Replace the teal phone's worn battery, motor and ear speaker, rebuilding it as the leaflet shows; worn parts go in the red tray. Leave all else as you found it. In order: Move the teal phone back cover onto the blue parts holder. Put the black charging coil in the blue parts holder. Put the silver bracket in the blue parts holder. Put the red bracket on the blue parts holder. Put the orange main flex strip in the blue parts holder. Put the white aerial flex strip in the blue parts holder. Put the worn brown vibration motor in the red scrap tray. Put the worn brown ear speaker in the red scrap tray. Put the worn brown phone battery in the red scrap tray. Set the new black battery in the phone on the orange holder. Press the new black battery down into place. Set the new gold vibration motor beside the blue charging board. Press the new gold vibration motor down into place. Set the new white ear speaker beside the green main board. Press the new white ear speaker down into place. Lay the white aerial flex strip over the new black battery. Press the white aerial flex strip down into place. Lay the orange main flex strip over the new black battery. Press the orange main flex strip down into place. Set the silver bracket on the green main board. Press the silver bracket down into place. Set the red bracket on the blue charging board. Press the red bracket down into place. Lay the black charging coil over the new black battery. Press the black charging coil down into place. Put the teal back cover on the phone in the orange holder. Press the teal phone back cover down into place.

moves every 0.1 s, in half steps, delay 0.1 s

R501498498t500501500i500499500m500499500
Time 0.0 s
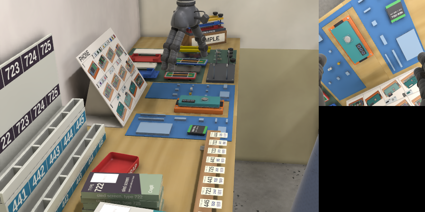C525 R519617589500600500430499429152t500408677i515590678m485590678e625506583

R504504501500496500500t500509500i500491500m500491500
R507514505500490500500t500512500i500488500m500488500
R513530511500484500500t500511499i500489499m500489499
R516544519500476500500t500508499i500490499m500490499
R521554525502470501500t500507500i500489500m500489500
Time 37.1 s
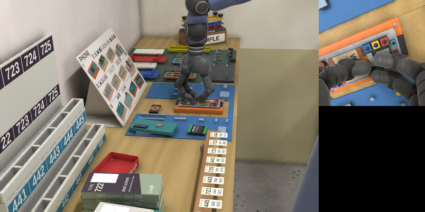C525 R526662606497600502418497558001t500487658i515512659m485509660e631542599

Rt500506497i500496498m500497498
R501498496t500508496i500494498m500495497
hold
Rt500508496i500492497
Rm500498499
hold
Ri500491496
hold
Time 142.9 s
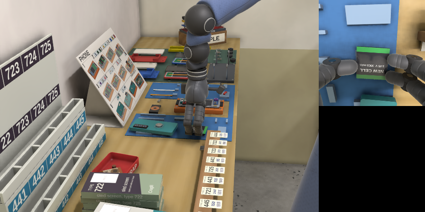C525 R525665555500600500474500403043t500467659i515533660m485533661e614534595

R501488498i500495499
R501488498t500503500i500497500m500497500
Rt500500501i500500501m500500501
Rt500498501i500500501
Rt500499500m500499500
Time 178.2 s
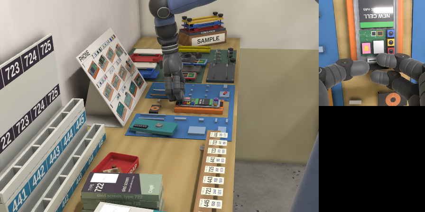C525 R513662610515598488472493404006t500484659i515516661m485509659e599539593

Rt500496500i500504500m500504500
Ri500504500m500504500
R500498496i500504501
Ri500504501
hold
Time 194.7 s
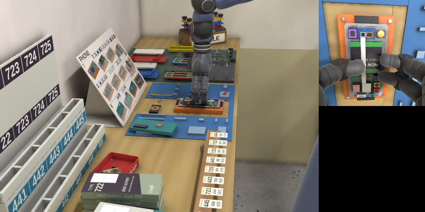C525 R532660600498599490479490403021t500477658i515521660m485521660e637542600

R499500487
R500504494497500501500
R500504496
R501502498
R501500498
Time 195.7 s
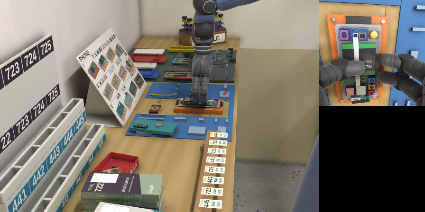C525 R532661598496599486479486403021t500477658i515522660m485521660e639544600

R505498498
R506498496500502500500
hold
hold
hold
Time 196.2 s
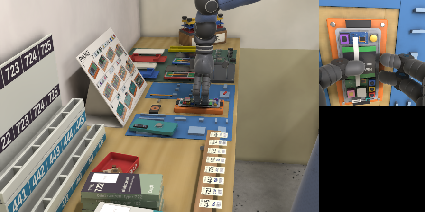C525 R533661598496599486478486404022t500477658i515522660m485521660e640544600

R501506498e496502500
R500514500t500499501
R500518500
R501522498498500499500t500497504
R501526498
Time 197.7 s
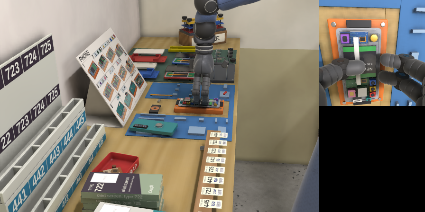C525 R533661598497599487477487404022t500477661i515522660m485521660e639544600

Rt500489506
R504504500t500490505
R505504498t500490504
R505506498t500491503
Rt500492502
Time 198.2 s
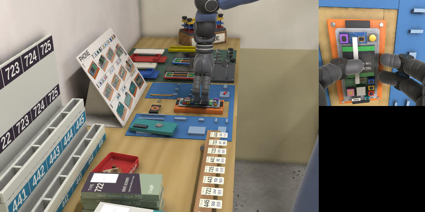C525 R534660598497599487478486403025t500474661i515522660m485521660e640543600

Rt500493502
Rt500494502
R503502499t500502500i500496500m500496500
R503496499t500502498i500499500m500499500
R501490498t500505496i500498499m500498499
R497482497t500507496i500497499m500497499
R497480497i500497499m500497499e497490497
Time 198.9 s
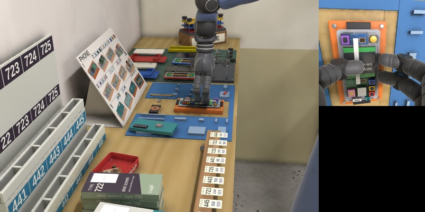C525 R534659598497599486477486404018t500479658i515519659m485519659e640543600

R497486497t500501501i500499501m500499501
Ri500500501
Rt500501500i500498500m500498500
R501498498t500500501i500499500m500499500
R500496500t500501500m500501500
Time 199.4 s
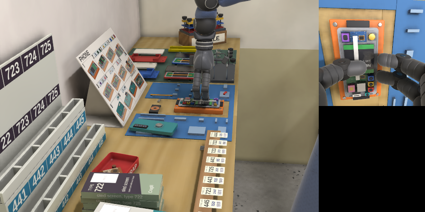C525 R533658598497599486477485404013t500481658i515517660m485516660e640542599

R492490505i500501500m500501500
R482484515502500501500t500501500
R465488532504498500500
R448494549505498498500
R435498559507498498500e421494494
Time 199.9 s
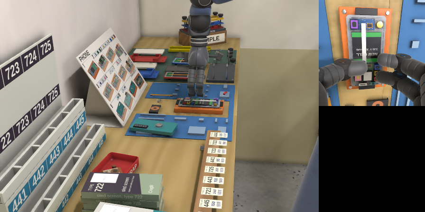C525 R526656606497599488478487403013t500482658i515518660m485517660e631540599

R431498566509498499500e418494491
R431494566509498499500i500499500e414500490
R430496568509496499500e411506486
R429498570509496499500e406508482
R431500564508498501500e409512481
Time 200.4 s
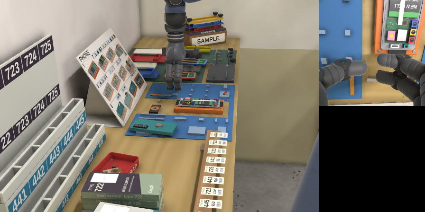C525 R507656625499600493481493402013t500482658i515517660m485517660e606540595

R444516552508498501500
R461536537
R480538518506500500500
R496530505
R501514498
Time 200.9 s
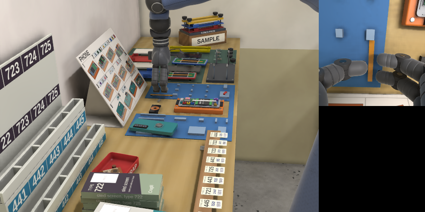C525 R498664635500600497482497402013t500482658i515517660m485517660e594545593

hold
hold
hold
R501508496
R503518497
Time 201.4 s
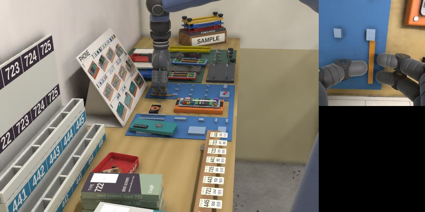C525 R498665635499600498482498402013t500482658i515517660m485517660e594546593

R503516499
R501508498
hold
hold
Rt500504500i500496500m500496500
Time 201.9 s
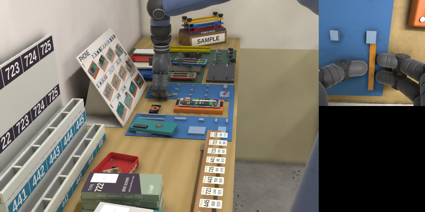C525 R498668635500600498482498402013t500482658i515517660m485517660e594548594

Ri500495500m500495500
Rt500504500m500495500
Rt500504500i500495500m500495500
Ri500495500m500495500
Rt500503500i500495500m500495500
Rt500504500m500496500
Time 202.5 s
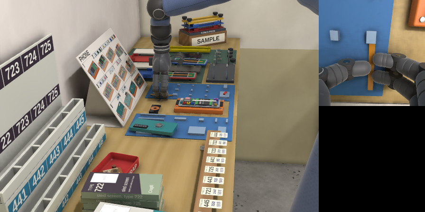C525 R498668635499600498482498402000t500487658i515509660m485510660e594548594

Rt500501499i500499499m500499499
Rt500502498i500498498m500499498
hold
Rt500503499i500497499m500497499
Rt500503499
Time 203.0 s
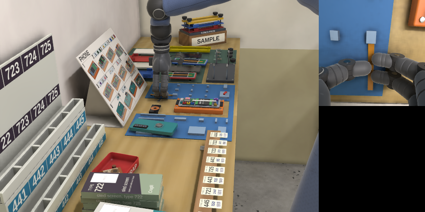C525 R498668635500600498482498402000t500488658i515509660m485510660e594548594

hold
hold
hold
hold
R499494497
R499490497
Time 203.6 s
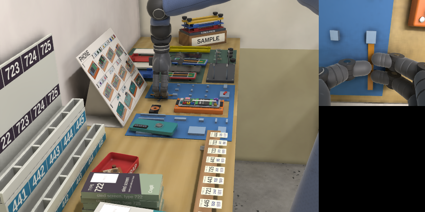C525 R498668635500600498482498402000t500488659i515509660m485509660e594548594

R501486496
R501484496
R501484498
R499488497
R500492496
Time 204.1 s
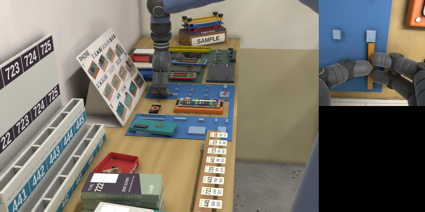C525 R498665635499600498482498402000t500488659i515508660m485509660e594546593

hold
hold
hold
R501480498
R504462495
R517452483
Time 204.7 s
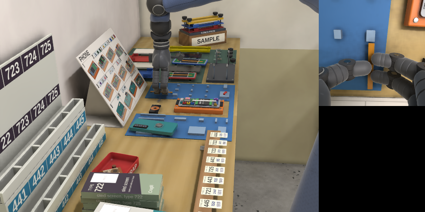C525 R498663635499600498482498402000t500488659i515508660m485509660e595544593

R534452466502500501500e544466503
R557468451503500499500
R570486437503500499500
R575498430503502499500
R578498429
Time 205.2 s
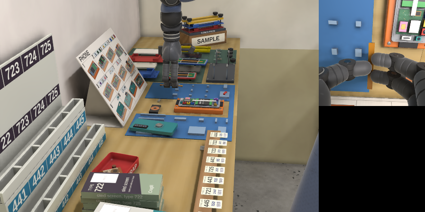C525 R511655622499600501481501402000t500488659i515508660m485509660e616537596

R578498429501502498500e576496509
R575498430503502499500e569494504
R567502435
R556506446501500498500
R536516466
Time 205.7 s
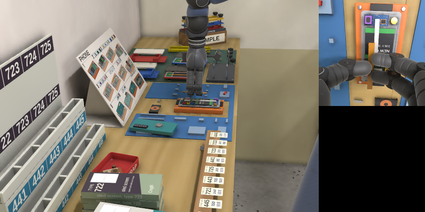C525 R531656604499600504480503402000t500488659i515508660m485509660e635536598

R514522484
R503516493
hold
R501496498
hold
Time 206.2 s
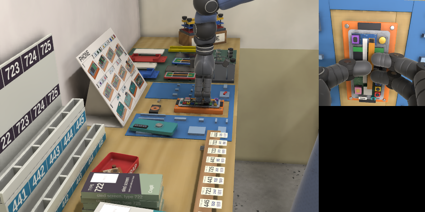C525 R535660601500600503480503402000t500488659i515508660m485509660e637538598

hold
R499500497
R497502497
R497504497501498498500
R498504495
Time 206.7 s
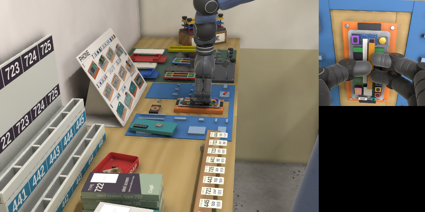C525 R535660601500600503480503402000t500488659i515508660m485509660e635539599

R498502495
R499500497t500503498
Rt500502499i500499499m500499499
Rt500500499i500502499m500502499
Rt500498500i500504500m500504500
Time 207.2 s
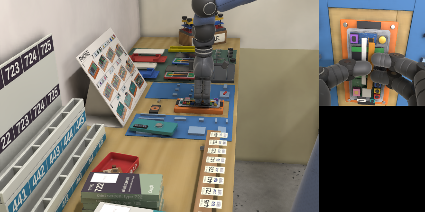C525 R534661601501600503481504402000t500488659i515508660m485509660e635539599

Ri500504500
Rt500497501i500504501
Ri500502500
R497498497
R494498498
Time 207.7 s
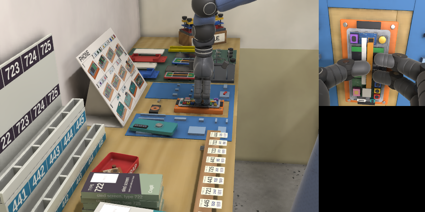C525 R534661601501600503481504402004t500486659i515513660m485512660e635539599

R494498498
R494496498
R494496498
R494496500t500501500
hold
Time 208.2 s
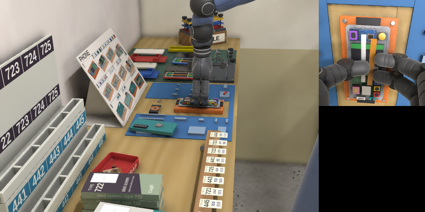C525 R533661601501600503481504402005t500485659i515513660m485512660e633539599

Rt500496500i500504500m500504500
Rt500496500
Ri500503500
hold
hold
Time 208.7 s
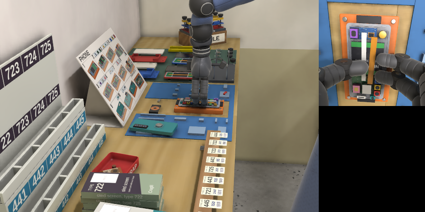C525 R532661601501600503481504402012t500482659i515517660m485516660e633539599

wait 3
R500492496497500501500t500499500i500501500m500501500
R499488491495500502500t500496500i500503500m500504500e506498500
R500488483489500502500t500495500i500505500m500505500
R498490476482500504500
R498494476480500503500
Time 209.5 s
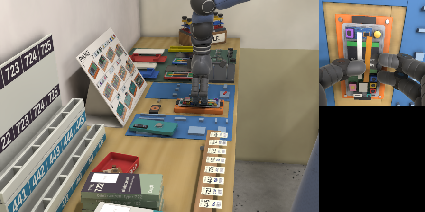C525 R532660598499600495481495402020t500478659i515521660m485521660e636539599

R499498478482500502500
R499502485489500502500
R499504491
R500502496
R499502497
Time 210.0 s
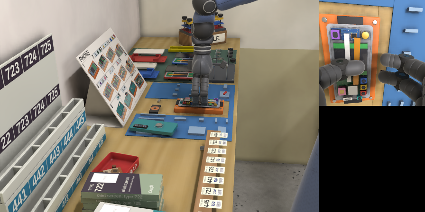C525 R532661595497599486481486403022t500477659i515522660m485521660e637542600

hold
R501498498
R503498499
R504498500500498500500
R505498498500496500500
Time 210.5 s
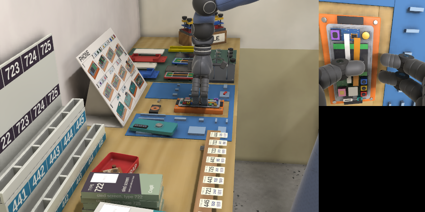C525 R532661595497599486482486403021t500477658i515522660m485521660e637542600

R505498498500496500500
R504498500
R504498500500498500500t500499501
R503498499500496500500
R503498499
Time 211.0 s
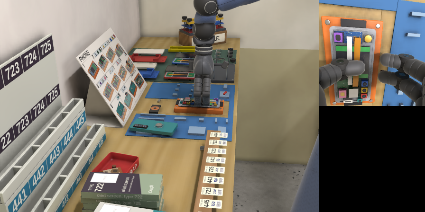C525 R533661595498599486485486402021t500478658i515522660m485521660e638542600

R503498499500498500500t500498501
hold
hold
hold
R500498496500498500500
R500498496500496500500
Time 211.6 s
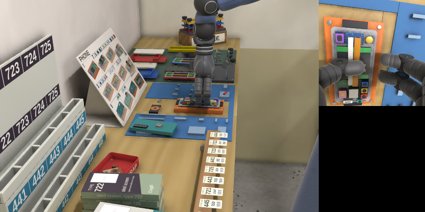C525 R534661595498599486486486402022t500477658i515522660m485521660e638542600

R500498496500496500500
hold
hold
R501504498
R500512500
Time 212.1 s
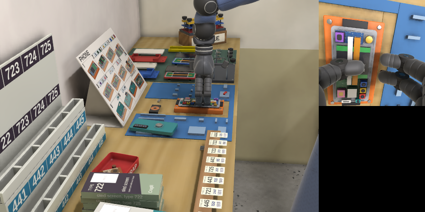C525 R534661595498599486488486402022t500477658i515522660m485521660e638542600

R500518500t500499501
R501522498
R501526498t500497504
R501530498t500496506e497512503
Re497512503
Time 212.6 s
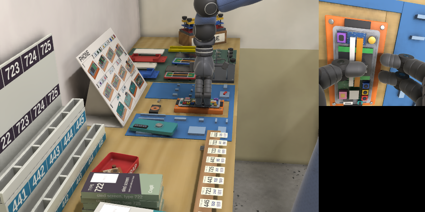C525 R534663596498599488488488402018t500481653i515522660m485521660e637542600

Rt500493509
R501520492t500491510
R501514492t500490511
R501508492t500489511
R501504492t500489511
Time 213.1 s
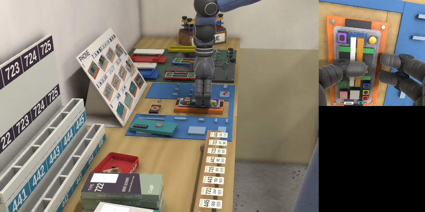C525 R534662596498599489488488401019t500480656i515522660m485521660e637542600

R500500494t500489509
R500498494
R502498494
R503500497
R505502498t500492503
